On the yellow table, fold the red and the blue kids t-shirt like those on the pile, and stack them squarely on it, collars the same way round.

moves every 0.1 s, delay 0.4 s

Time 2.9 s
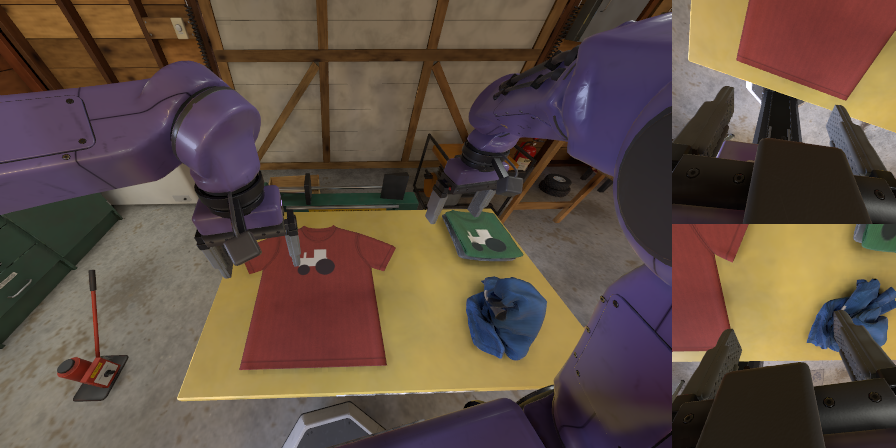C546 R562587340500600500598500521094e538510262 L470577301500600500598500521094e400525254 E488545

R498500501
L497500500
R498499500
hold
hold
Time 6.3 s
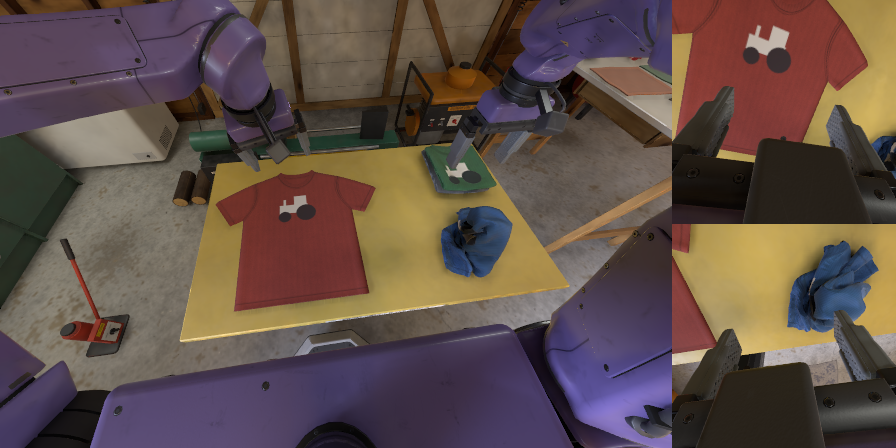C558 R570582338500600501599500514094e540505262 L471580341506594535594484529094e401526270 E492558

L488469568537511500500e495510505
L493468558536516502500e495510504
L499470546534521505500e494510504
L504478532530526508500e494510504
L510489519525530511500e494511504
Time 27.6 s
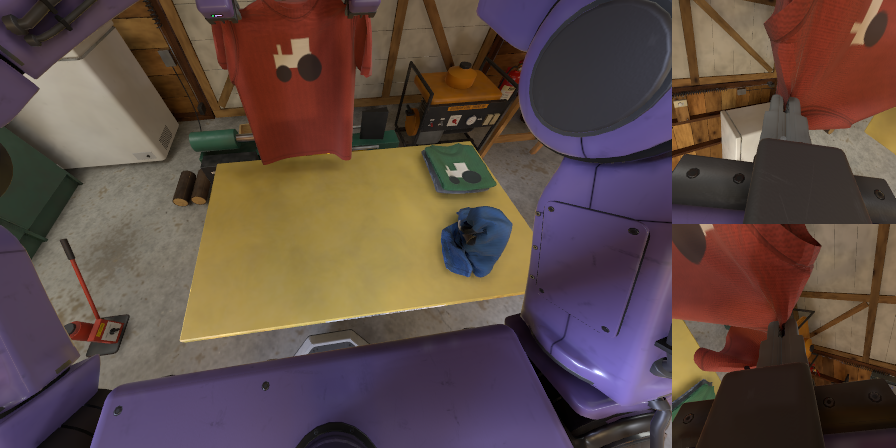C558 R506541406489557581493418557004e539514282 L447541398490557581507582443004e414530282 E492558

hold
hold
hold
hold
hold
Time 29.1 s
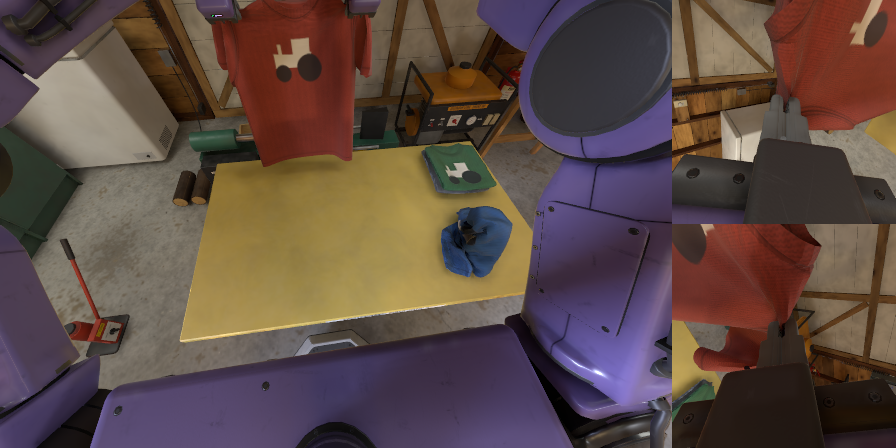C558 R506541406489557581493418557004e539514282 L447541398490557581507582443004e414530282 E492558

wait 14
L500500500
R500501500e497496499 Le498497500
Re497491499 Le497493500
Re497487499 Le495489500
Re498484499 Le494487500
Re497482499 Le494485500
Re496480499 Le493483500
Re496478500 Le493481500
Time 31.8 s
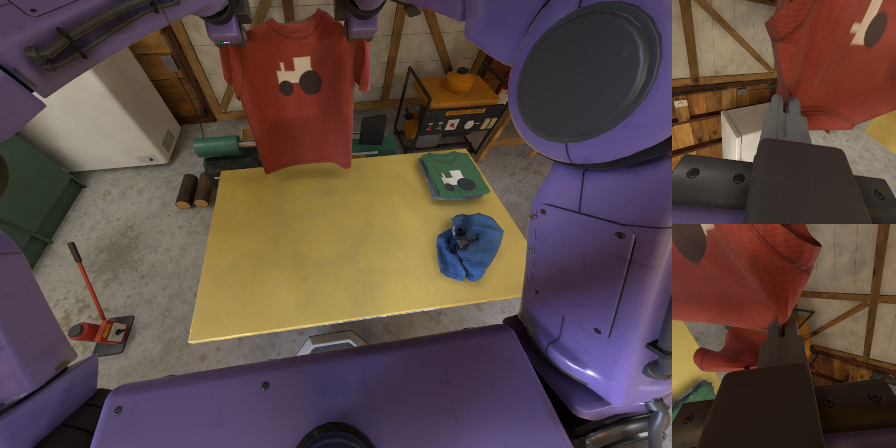C558 R506552406489557581493418557004e537513281 L447552398490557581507582443004e410531282 E492558

R501499499e495481502 L500499499e496483502
Re496484502 Le497485501
Re496487502 Le498487501
Re497490502 L500499500e499490501
R500499500 Le499493501
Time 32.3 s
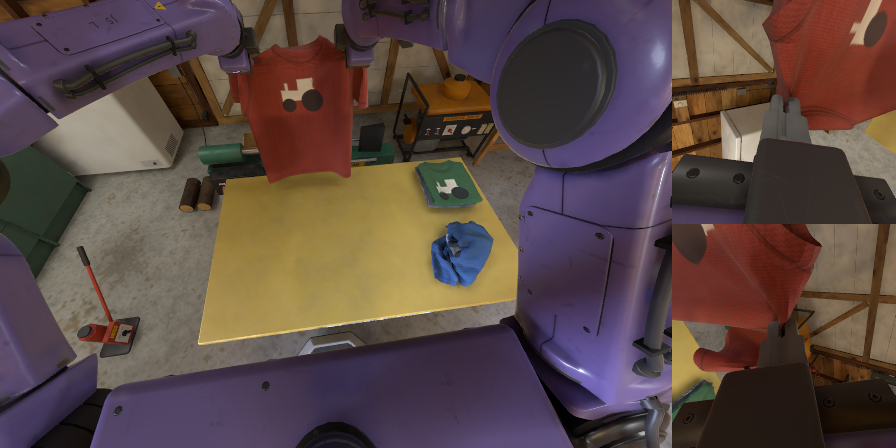C558 R506562406489557581493418557004e535515282 L447562398490557581507582443004e408534282 E492558

hold
hold
hold
hold
hold
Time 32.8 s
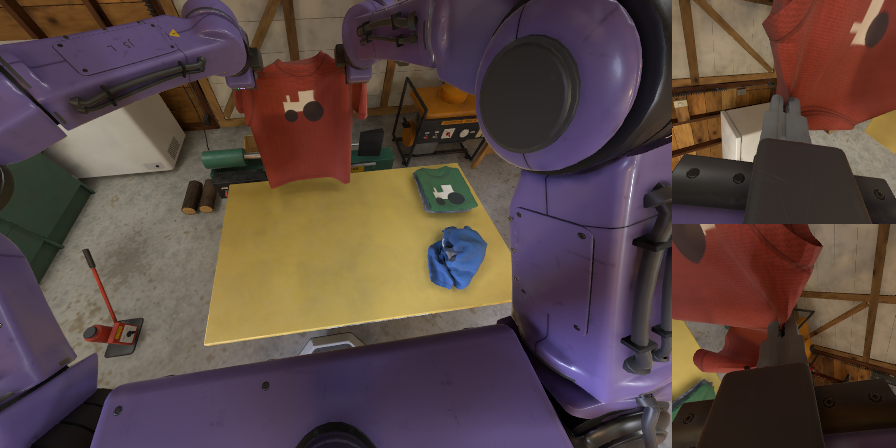C558 R507569406489557581493418557004e534516282 L447569398490557581507582443004e407536283 E492558

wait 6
Re503499502
Re509497504
Re515497506
Re518497507
Re521498508
Re522499509
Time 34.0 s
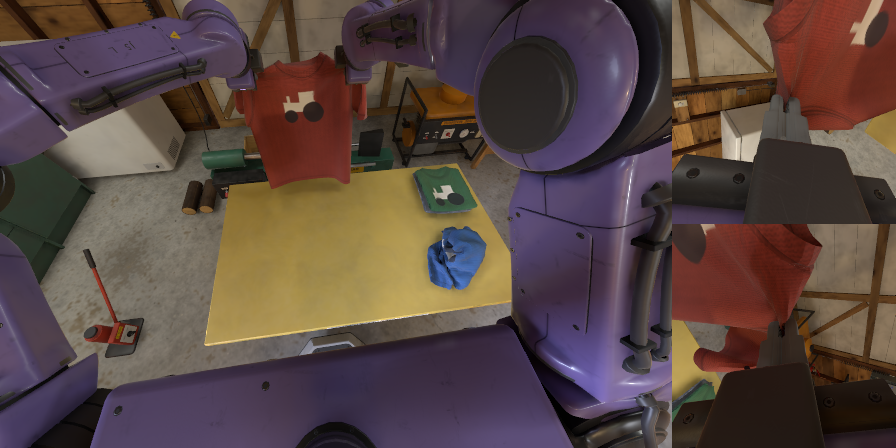C558 R506569406489557581493418557004e535516283 L447569398490557581507582443004e407536283 E492558

Re524501510
R500500500e526502512
Re529504513
Re531507515
Re533511517
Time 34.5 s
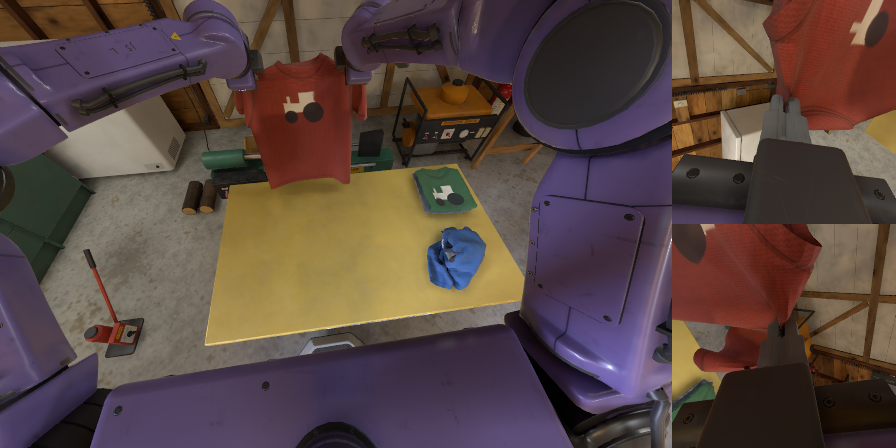C558 R507569406489557581493418557004e544516287 L447569398490557581507582443004e407536283 E492558

R500499500e534514519
R500502500e531517519 L500503500
R500513502e518515516 L500515502
R500525504e504512511 L500526503500499500500
R500529502e496506507 L500529502
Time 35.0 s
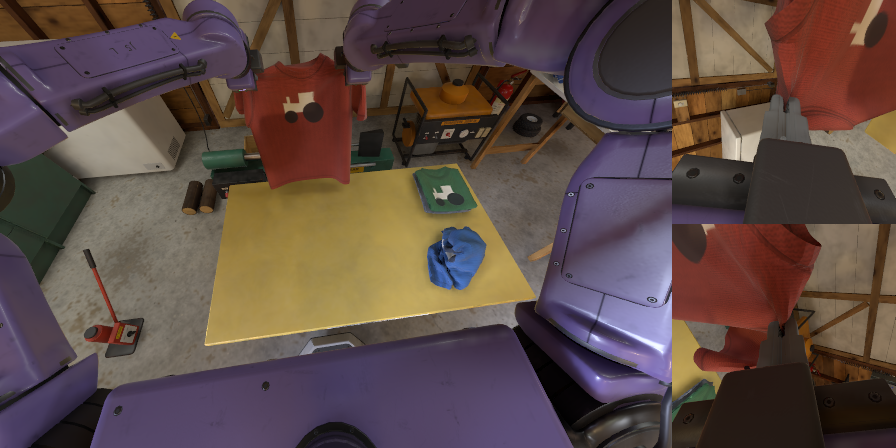C558 R506569406489558581493418557004e555518292 L447569398490557581507582443004e407536283 E492558

R500526497e495501502 L500526497
R502519486e498494495 L501519487
R504514475500501500500e501488488 L503514475
R505510466e503483482 L504510466
R505510462e509485483 L505511462
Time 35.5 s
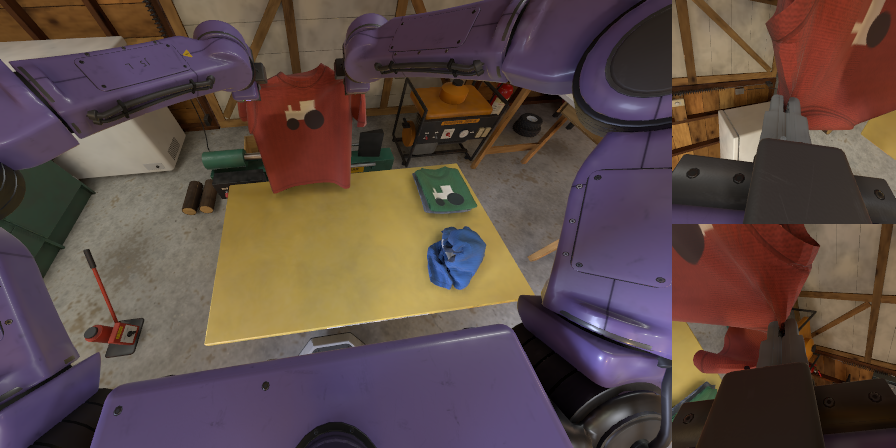C558 R506576407489557581493418557004e562524298 L447576399489557581508582443004e407538284 E492558

R504513463e510488485 L505513464499500500500
R504516468499500499500e509491488 L504515468
R504518472498500499500 L504518471498500500500
R504519473497500499500 L504520473498500500500
R503521473497500500500 L503521474497500500500
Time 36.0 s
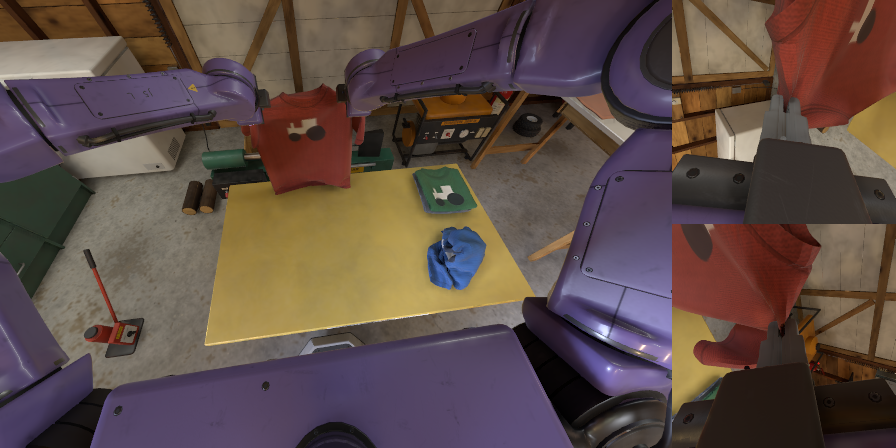C558 R508584396490557581493418557004e563519293 L448584388489557582508582444004e402536280 E492558

R503521474498500500500 L503522474e493503496
R503523475498500500500 L503523475497500500500e493504497
R504524476497500499500 L504524475e493505498
R503525476 L503524476498500499500
R503525475497500500500 L504525476498500499500
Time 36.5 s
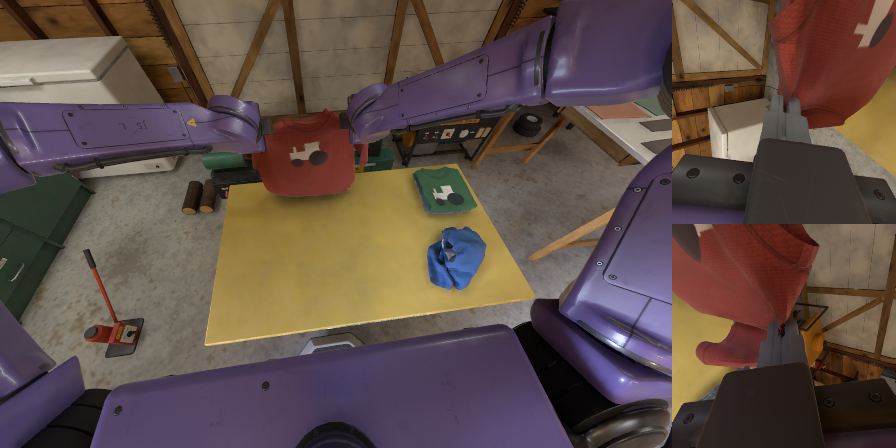C558 R510592382490559580492420559004e566515288 L450592375489559580508581441004e398535275 E492558

R503525475497500500500 L503525476497500500500
R503524475 L503525475497500500500
R504524475498500499500 L503523475
R503524475497500499500 L503523475498500500500
R503523475 L503523475497500500500
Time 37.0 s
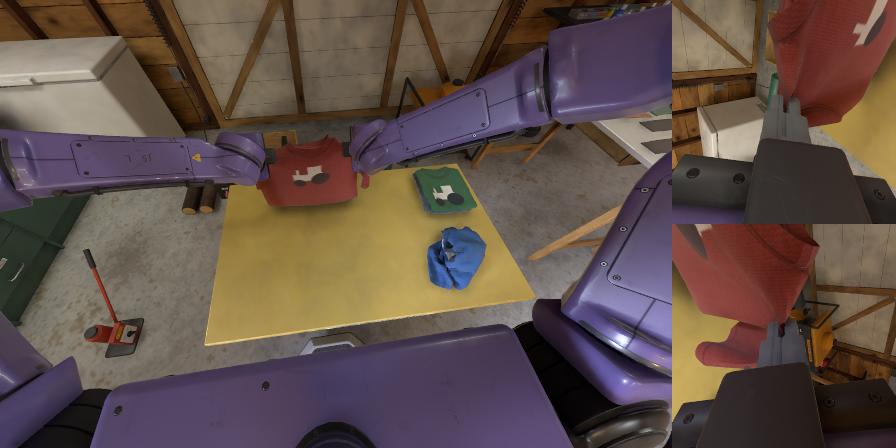C558 R511603371490562578492422562004e567515288 L452603363490562578508579439004e395537274 E492558

R503523475497500500500e502506508 L503523475497500500500e498507504
R503523475e502507509 L504524475497499500500
R503524475497500500500e500507509 L504524475497499499500
R504523475 L504524476
R504523475497500499500 L503523476498500500500
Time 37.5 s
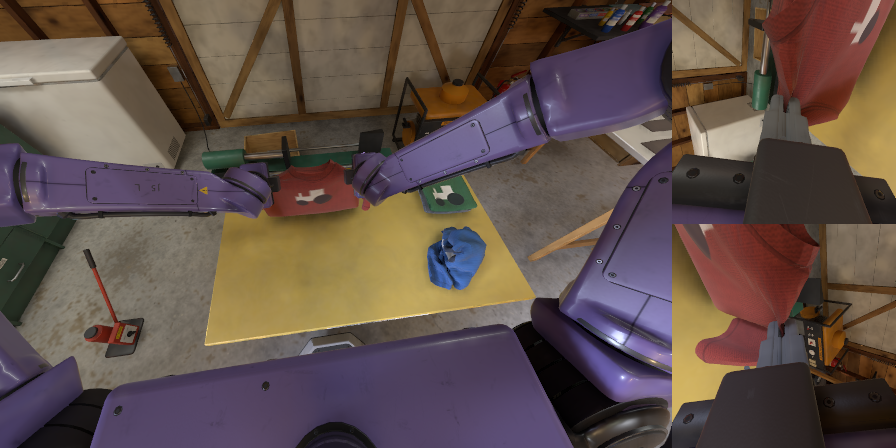C558 R513614360491565575491424565004e567516289 L453614352490565575508576436004e394538275 E492558

R503523475 L503523475498501500500
R503524475497500500500 L503523475497500500500
R503524476497500500500 L503524475497500499500
R503522478 L503522478497500500500
R502514485 L502515485
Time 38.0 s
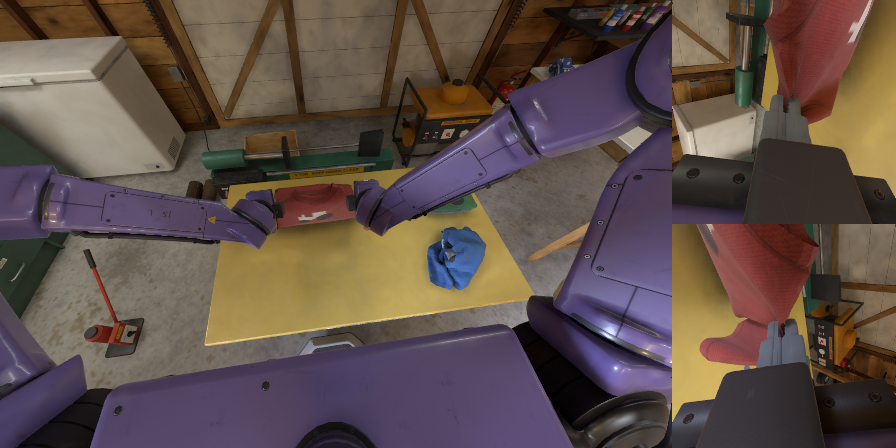C558 R514624348491568573491427567004e567520293 L455625341490568573509573433004e394541277 E492558

hold
R500501498
hold
hold
hold
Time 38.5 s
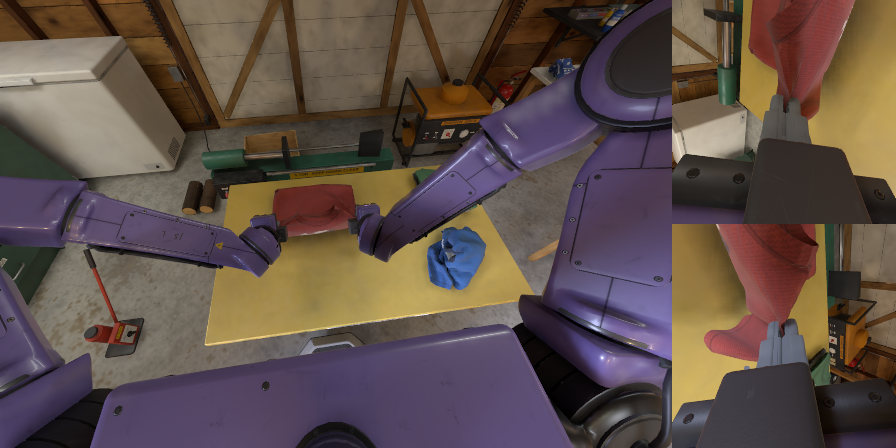C558 R515635338491571570491429570004e564524298 L456635330491571570509571430004e396545281 E492558

hold
hold
R500500500
hold
hold
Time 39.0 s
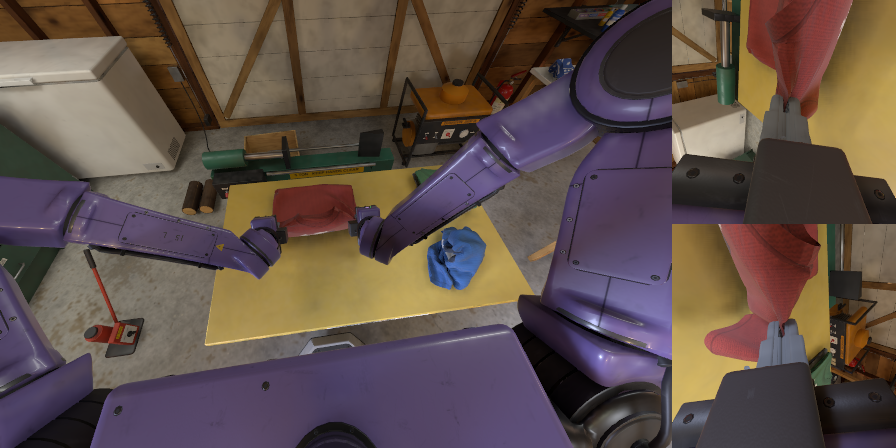C558 R515635338491571570491429570004e564524298 L456635330491571570509570430004e396545281 E492558

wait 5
R501506493 L501507493
R502512487 L502513486e501510506
R502517482 L503517481
R502518481 L503517481
R502517481 L502517481
R503517481 L502518481
R503517481 L502518481
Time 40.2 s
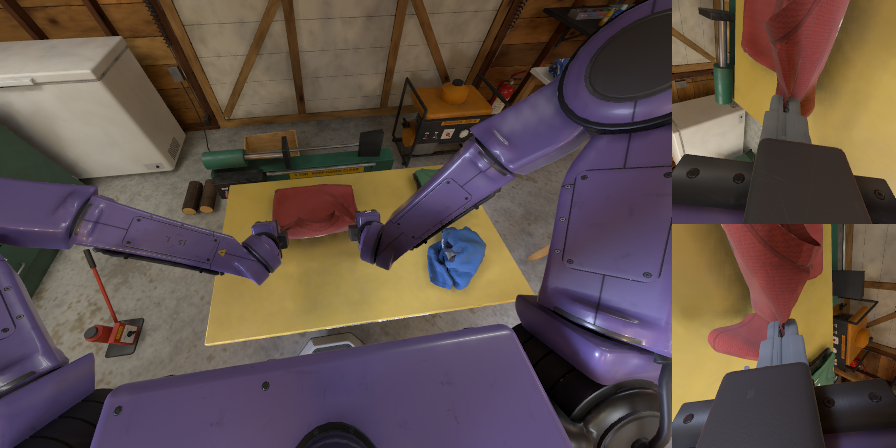C558 R516637335491571570491429570004e563525300 L457638327491571570509570430004e396546282 E492558

R503518481 L503518481
R502518481 L503517481
R502517481 L503517481
R502517481 L502517481e506520509
R503517480 L502517481
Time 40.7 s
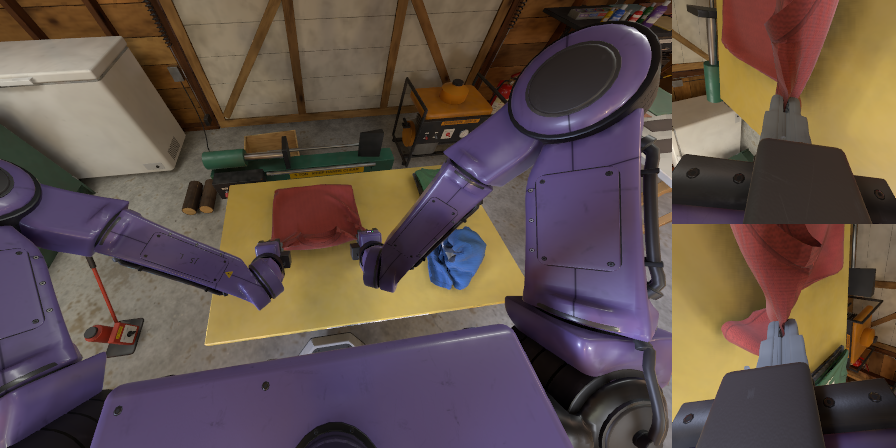C558 R517645326491571570491429570004e558532305 L458646319491571570509571430004e399552286 E492558

R503517480 L502517481
R503517481 L503517481
R503517481 L503517481
R503517481 L503517481
R502517480 L502517481
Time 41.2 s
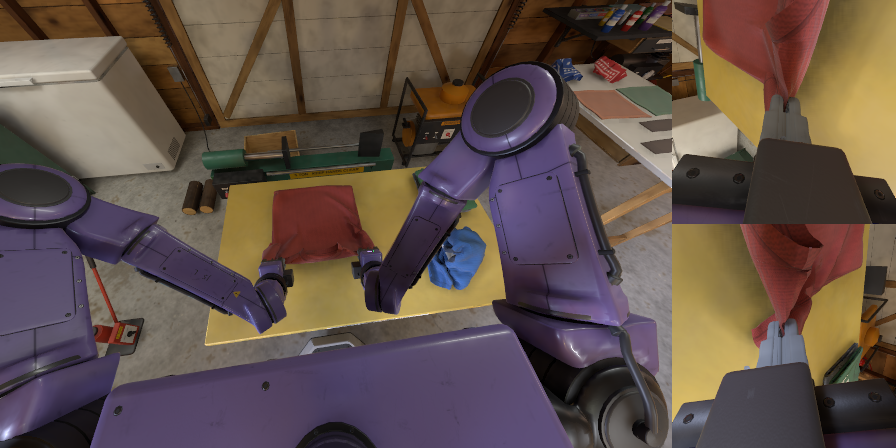C558 R518654317491571570491429570004e549543310 L459655309491571570509570430004e403562291 E492558

R502517481 L502517481
R502517480 L502517480
R503515482 L503516481
R502510487 L502511487
R501505494
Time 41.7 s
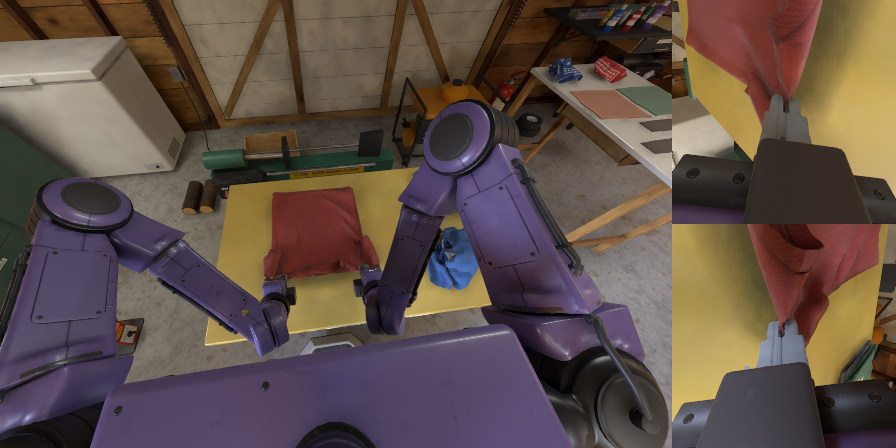C558 R519662308491571570491429570004e542554313 L460662300491571570509571430004e408572295 E492558

hold
hold
hold
hold
hold
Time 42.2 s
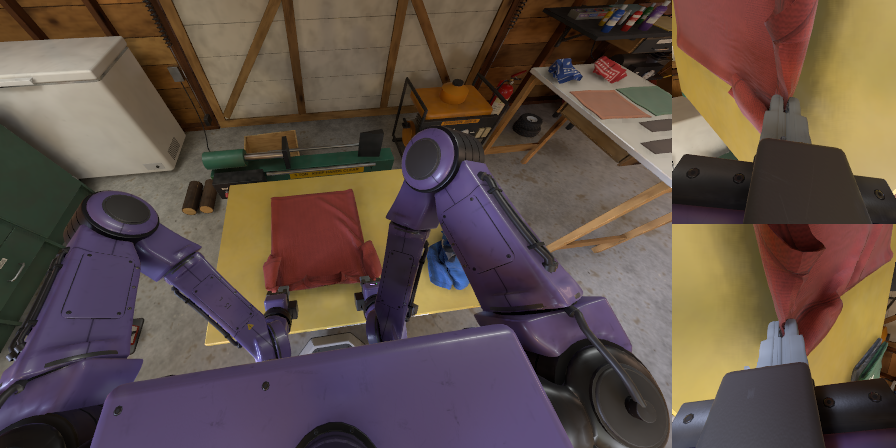C558 R520667303491571570491429570004e538561314 L461667295491571570509570430004e410578296 E492558

hold
hold
R500500500500500500526 L500500500500500500526
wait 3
R500499501497500500500 L500499500498500500500
R500498502491500499500 L499498502492500499500
R500497503486500498500e526471499 L499497503486500498500e486472495
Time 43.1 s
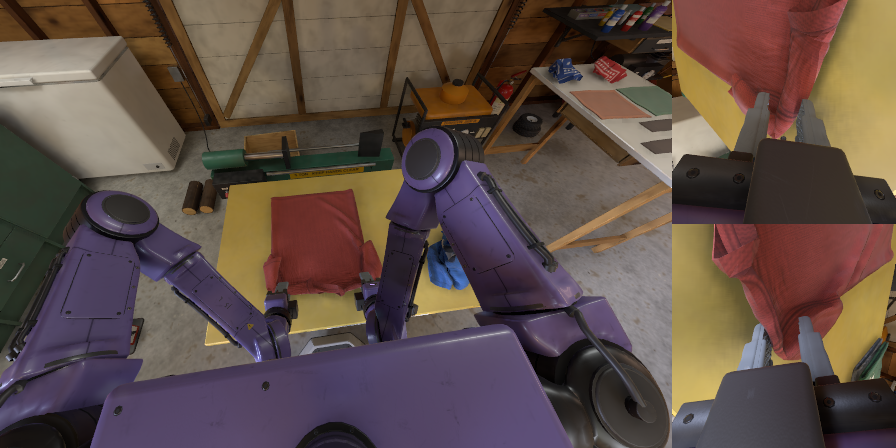C558 R520667303491571570491429570030e538561314 L461667295491571570509570430030e410578296 E492558

R500497502482500497500 L500497502482500497500
R500497501481500497503 L501497500481500497503
R500496499481500498500 L501496499481500497500
R500496498481500498500 L500496498481500498500
R500495498481500498500 L500495498482500498500
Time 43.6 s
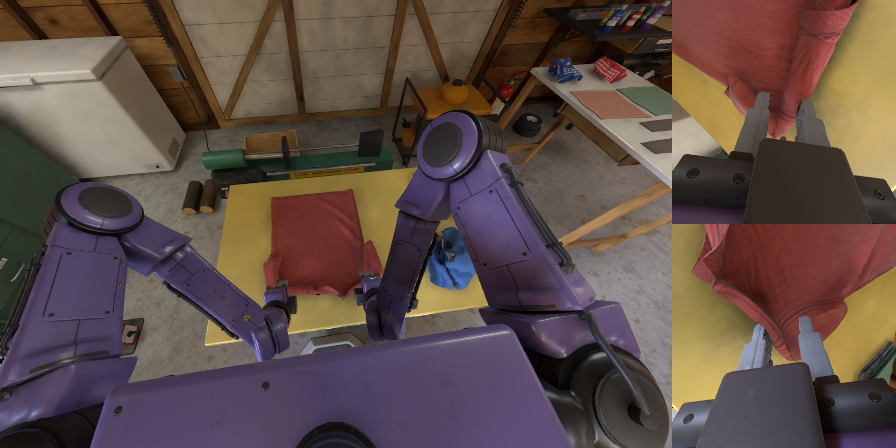C558 R520666304493580559490440580030e546553314 L461666296492580559510560420030e406570294 E492558

R500493499482500498504 L500493499482500497504
R500491500482500498500 L500490501482500497500
R501486503482500498504 L499485505482500497504e486480485
R501478509482500498500e504464475 L497477509483500498500e485480483
R501470516484500498504e516469477 L494471514484500498505
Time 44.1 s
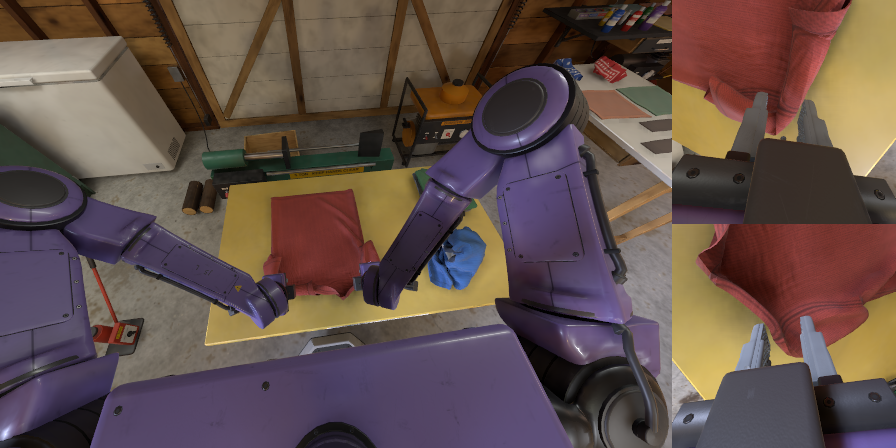C558 R520664303496593536488464593037e555542310 L461664296495593536512537408037e401560290 E492558

R502468519485500498500e536486486 L491468516484500498500
R506470519486500499503e549500494 L489470517486500498500
R512475519e547505495 L485474517
R518480521 L479479517496500499504
R523484521 L471484516499500500500
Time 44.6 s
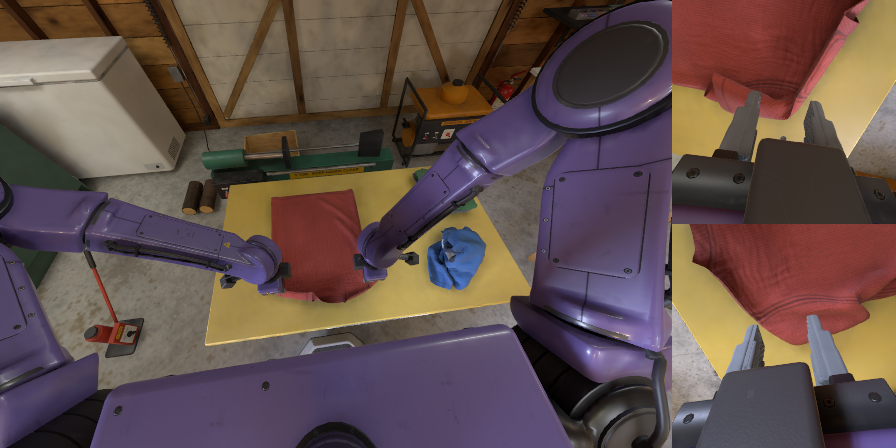C558 R521655307500599510488490599045e560527302 L459655299498599510513510401046e395551283 E492558

R523487519 L471488512
R516492512 L481493507
R507497505499500499503 L492497503
hold
R500501500500500500500
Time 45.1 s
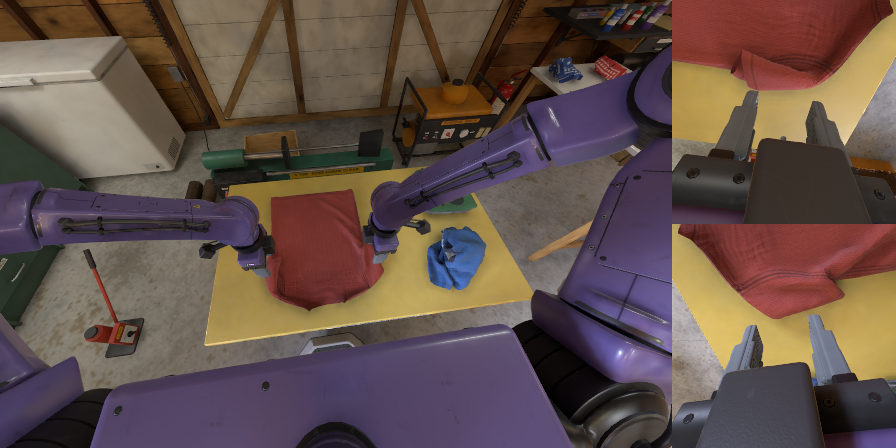C558 R527644317500600500488500599048e579527298 L450645307501600500514500401050e387547274 E492558

R500500500
hold
hold
hold
R498500513501506500500 L515515505500500500491
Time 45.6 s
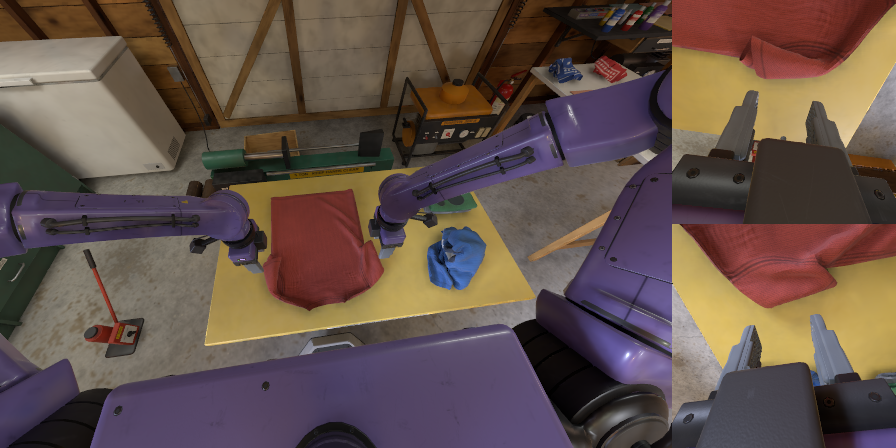C558 R530643319500600500488500599051e583528296 L446643308500600500513500401050e384547270 E492558

R496500525503513501500 L529530510500500500481e527512535
R496500533504517501500 L537539512e535519543
R497501534504518501500 L535539512500500500490
R497500532505518501500 L527534508
R496500530505518501500e489502506 L518531505
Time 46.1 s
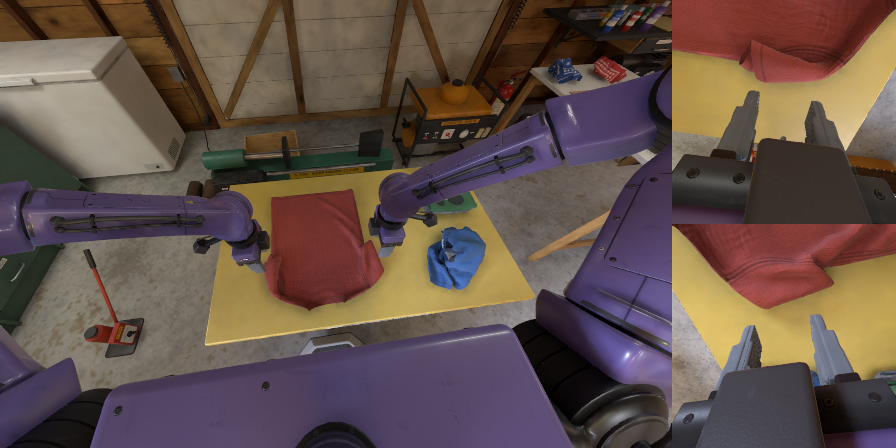C558 R530643322500600501492499600051e583528297 L449646310500600500514500401033e385547272 E492558

R495499528505518502500 L509528502
R494499526504518502500 L504527501
R494500525504518503500 L501524500
R494500524504517503500 L500519500e502514504
R494500523504517503500 L498512499
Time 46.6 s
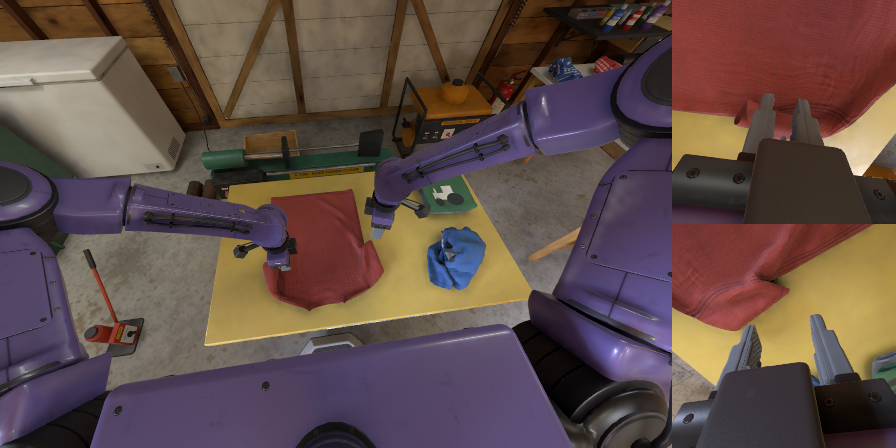C558 R528643336500600508520493598051e577528299 L462662313500600499514499401021e399556288 E492558

R494500522503516503500 L496506499
R494500522503516503500 L490502499
R494501523504516503500 L485500497
R494501523504516503500 L479500496
R494501522504515503500 L474500494
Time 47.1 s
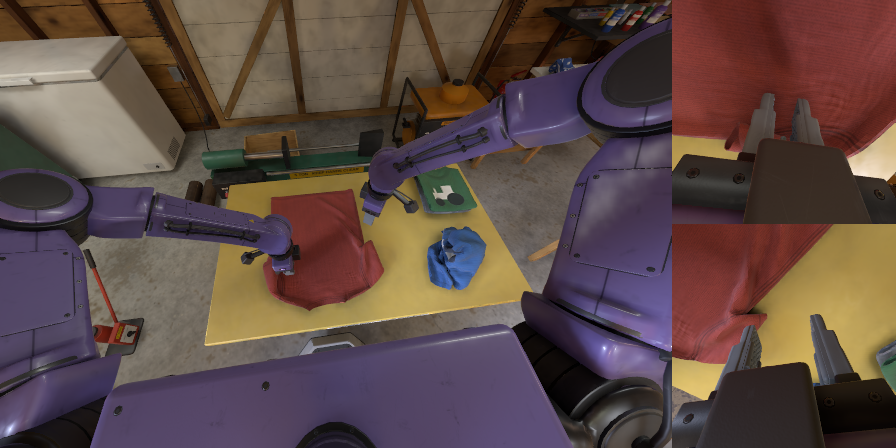C558 R525643348498599514549489586051e571529302 L462671313500600500514500401021e402562291 E492558

R494501522504515504500 L471500493e476499483
R494501522504515504500 L470500493500500500497
R494501523503515504500 L471500493
R494502523503515503500 L472500493
R494502524503515504500 L473500492
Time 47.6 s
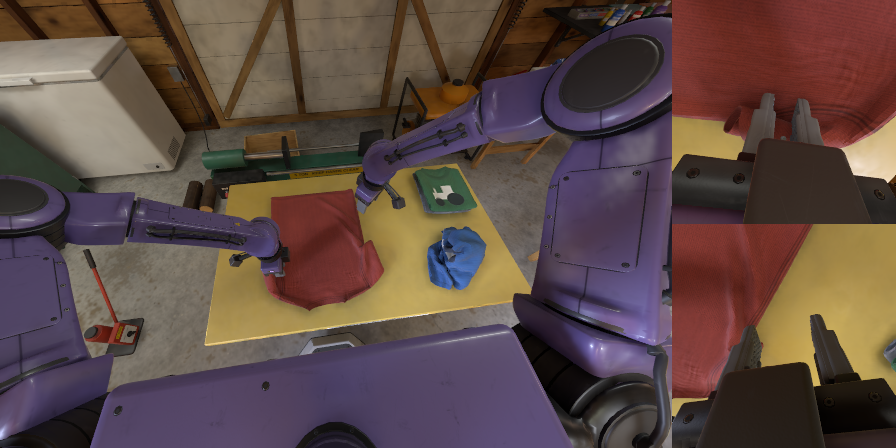C558 R523644358497598519568487573051e565530303 L454672312500600500513500401021e397561287 E492558

R493501524503514504500e491510506 L472500491e479501478
R493501525503514504500e492511507 L471500490
R494501525503514504500 L470500490
R494501524504514504500 L472500490500500500503
R494501523504513505500 L474500490
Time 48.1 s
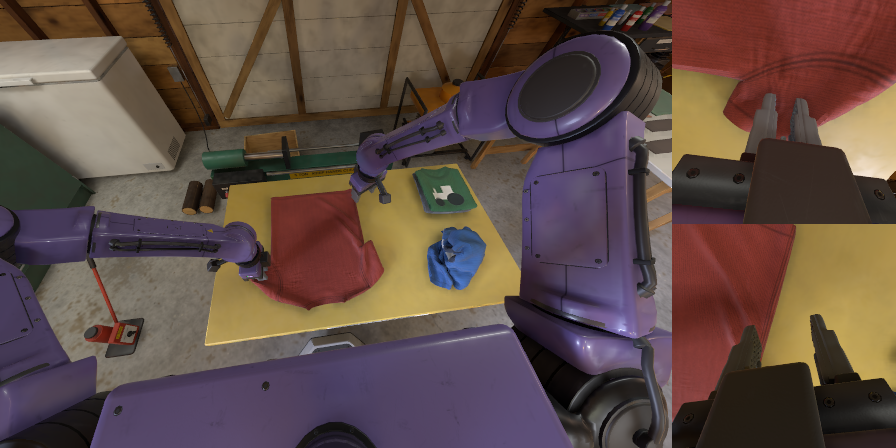C558 R520645368497597525584489554051e559533306 L441672308500600500513500401018e386561279 E492558

R494501521503513505500 L479499492500500500497
R495502518503513505500 L483497495
R495503515502512504500 L488489497e490498482
R495504512502511503500 L490477498e490494478
R496506510501510503500 L493463499e490489474
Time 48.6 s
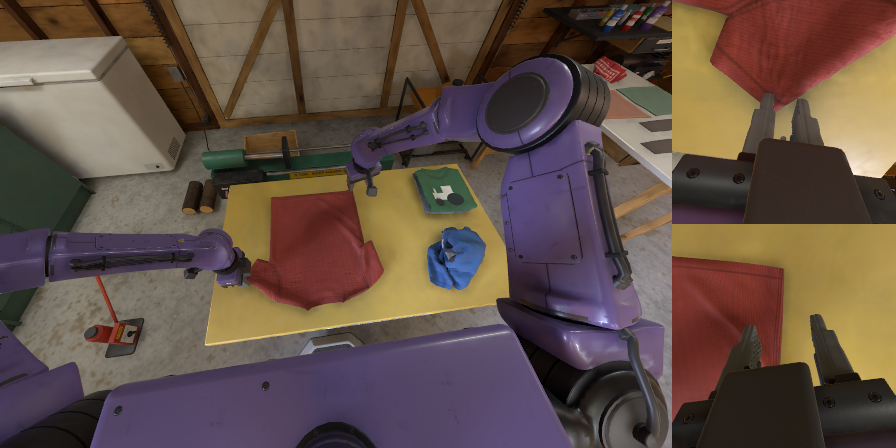C558 R517645379496595530594493534051e555539309 L428672304501600500513500401020e377561268 E492558

R496506507501509503500 L495457499e492487474
R498504504501506503500 L498467499500500501503e495490482
hold
hold
R500500501
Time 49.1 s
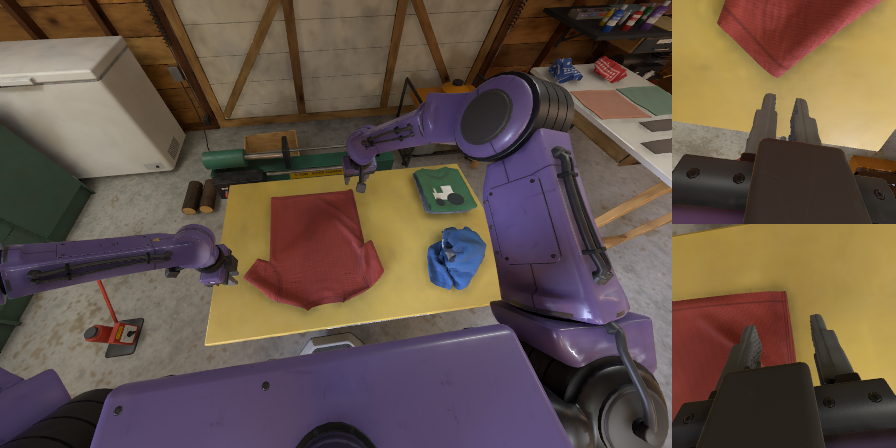C558 R515647386497594533599499515051e550544311 L422660303501600500513500401018e371558255 E492558

hold
hold
hold
R500501500499500500497 L517495502501494499500
R500502500499500500496 L533491505502487499504
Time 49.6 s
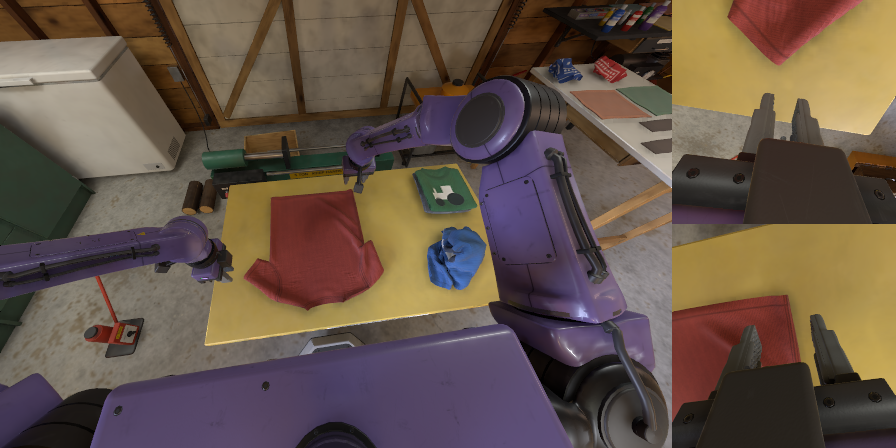C558 R514648386496594534599500512051e549544311 L422656302500600500513500401021e371557253 E492558

R501503501498500500500 L545489506503482499500
R502504501 L547490506503481499504e525483535
R501504501498500499500 L547490506503481499500e527486534
R500503501499500499497 L546491506503481499503
R500503501498500499500 L546492505503481498500
R500504501 L546493506504482498500
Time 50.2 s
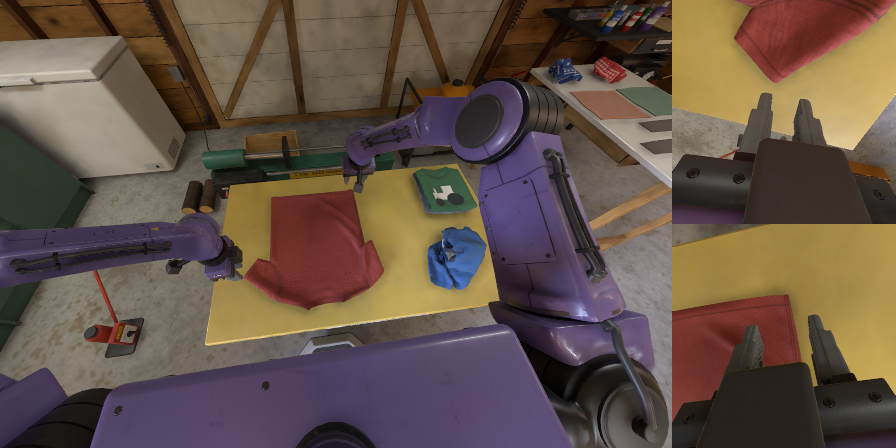C558 R514649387496595532599500512047e550545312 L434653304500600503529503404026e378550264 E492558

R501504501498500500500 L546494506504482499500e538489529
R501504501499500500497 L545495506503481499504
R501504501499500500500 L545496506503481498500
R500505501498500500500 L544497506503481498500
R500505501 L545498506503481498500e544495520
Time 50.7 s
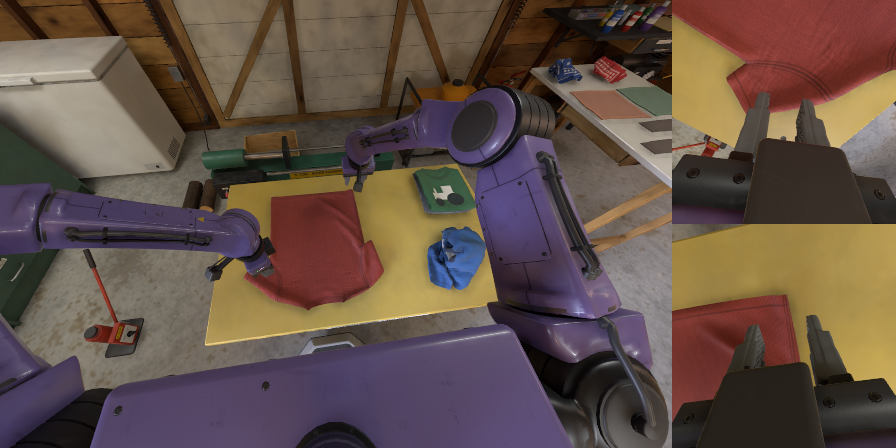C558 R515650387497595530599499512044e550547312 L453650306500600508554506416029e391545276 E492558

R501505501498500500500 L545499506503481498503e544498517
R501504501 L546500506503481497500e544500515
R501504501498500500497 L546501505503482497500e544500512
R500504501 L547502506502482497500e545502510
R500504502498500500500 L547503506502482497500e545504508
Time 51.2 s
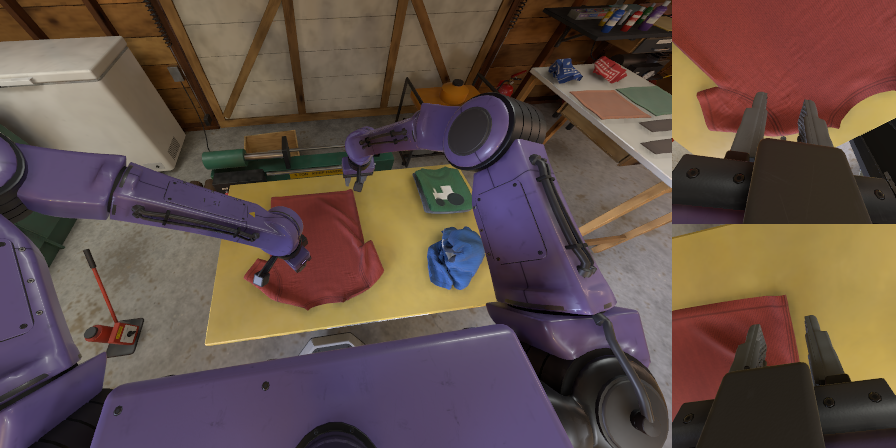C558 R515652388497596527599499512041e550550314 L473648309499599512576509436033e411541287 E492558

R500505501 L547503506502481496500e544506506
R501505501498500500500 L547504506502481496503e543507504
R501505501 L546505506502481496500e543508501
R500505502498500500500 L545506506502482497503e543512500
R500507502 L543508506503482497500e538516500
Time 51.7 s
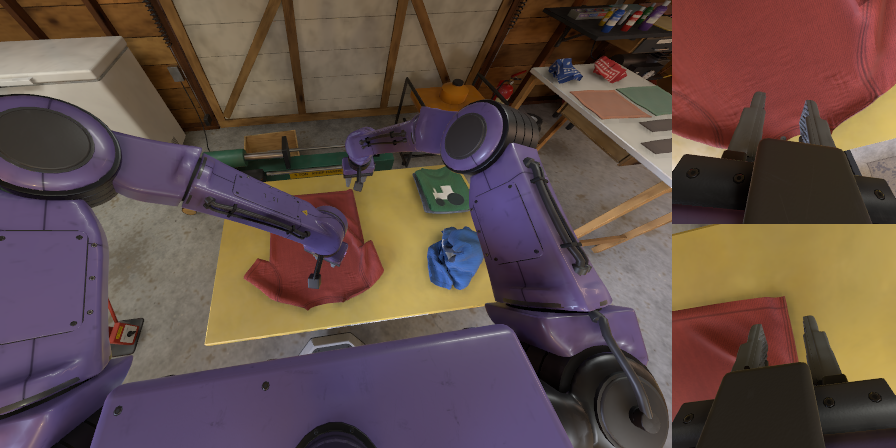C558 R515654388497597525599500512038e551554315 L496649312498599516593508464036e436542294 E492558

R501507502499500499500 L540508505503483497500e529523503
R501505501 L527506503502488497500e508530509
R500503500 Le488536514
Le476539515
Le475543513
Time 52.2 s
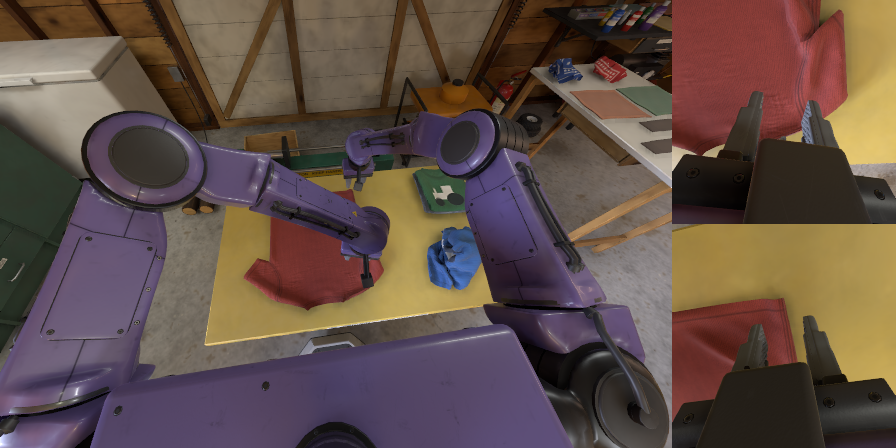C558 R515657389497597522599500512038e550557316 L515651315497598518599504490041e451546294 E492558

Le477545510
Le481547507
Le483548502
Le487549499
R500500500499500500497 L503501501500498500500e494544496
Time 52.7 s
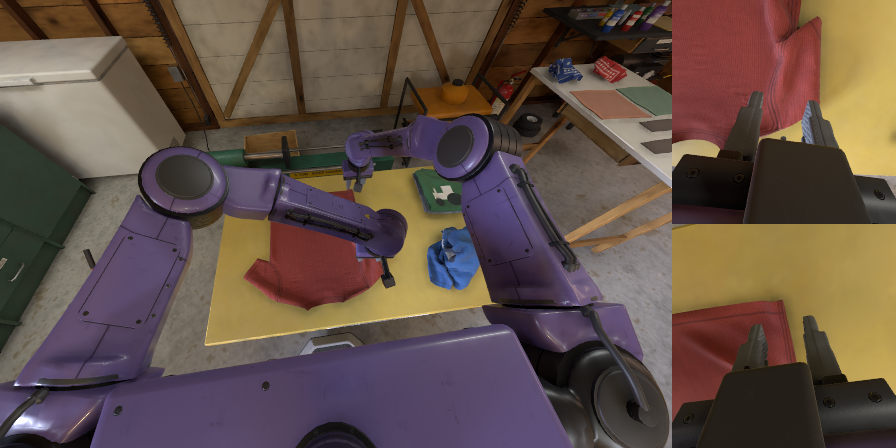C558 R515658389498598522599499512038e550558316 L522653316498598519600502501041e448562299 E492558

R500505500499500500497 L514506502501492499500e510532495
R501509501499500500500 L526512504502488498500e526520494
R502517501 L532524504502490499500e534516492
R502521501 L528530503e531516491
R501515501 L517522502
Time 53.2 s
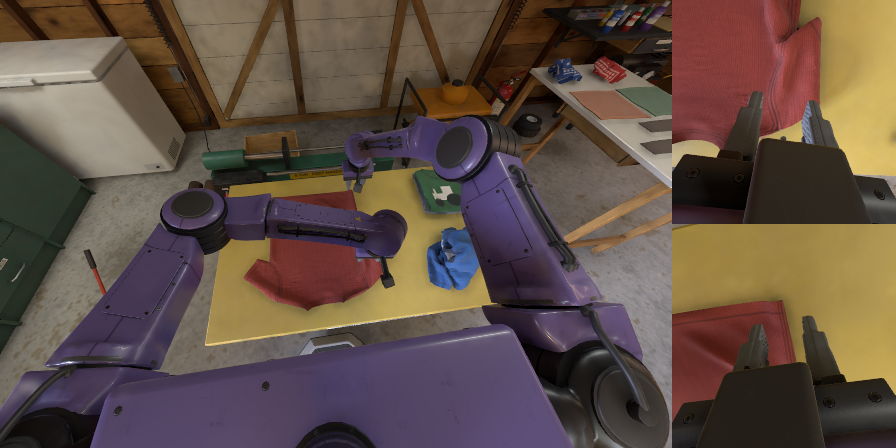C558 R515659389498598522599499512035e550559316 L522653316498598519600502501041e441584300 E492558

L507510500500500499500
R499500500500500500500
hold
hold
R499507500 L500509501
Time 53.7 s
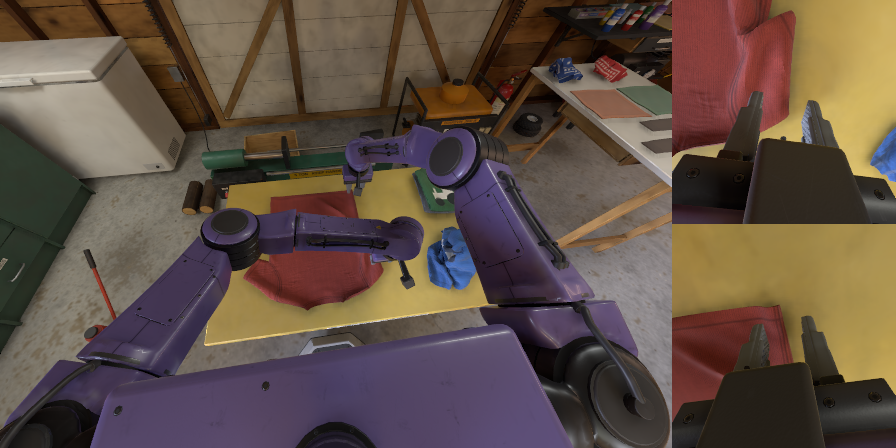C558 R516665390498598521599500512035e549564316 L533662317496598520599501513041e453592297 E492558

R497512499 L500517501
R497515499 L500521500
R498512500 L500517500e502510496
R499511500 L500513499
R499508500 L500510499
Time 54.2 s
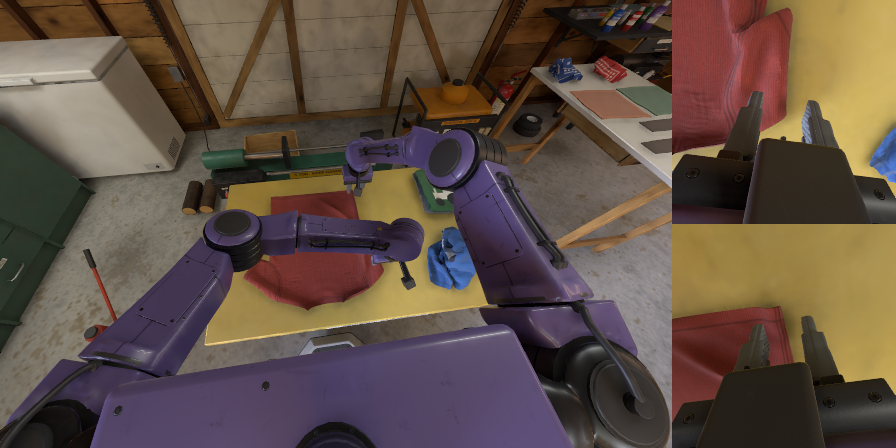C558 R515666390498598520599500512035e549566317 L534664317497598520599500513041e454593296 E492558

R499507499 L500507499
R500504500 L500505500
hold
R500502500
hold
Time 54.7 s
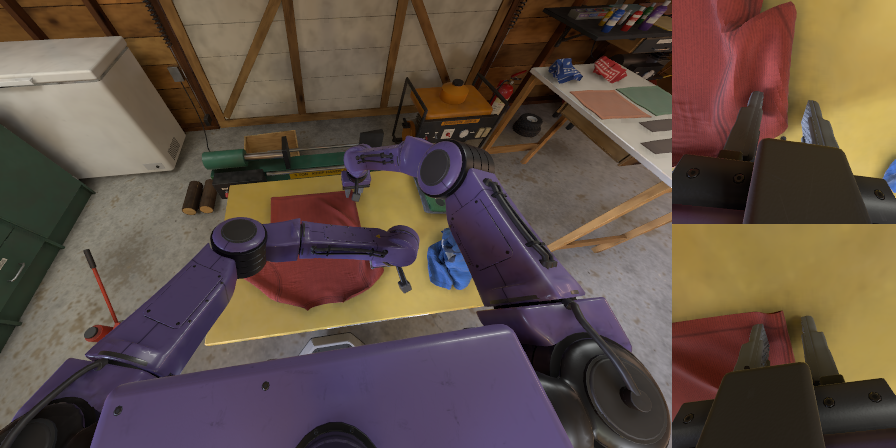C558 R515672390498598520599500512035e548570317 L534671317497598520599500513041e455596295 E492558

hold
R500502500500500500496 L499500500500500500495
R499502500500500500491 L499500500500500500489
hold
R499502500500500500495 L499501501500500500494
R498502500
